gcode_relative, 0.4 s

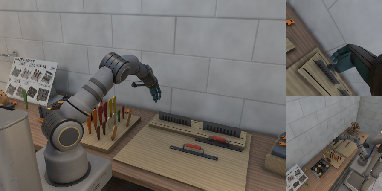R 671 -78 166, 8 -18 -98, 100 3 8, 17, tips 13 25 105, 18 55 105, 4 54 105. Base. Camera -415 -487 657, 85 38 -38, 41 -91 1

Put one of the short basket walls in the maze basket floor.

G91 G1 X23.3 Y-60.1 Z-36.1 A-1.4 B0.0 C0.1 S16.8
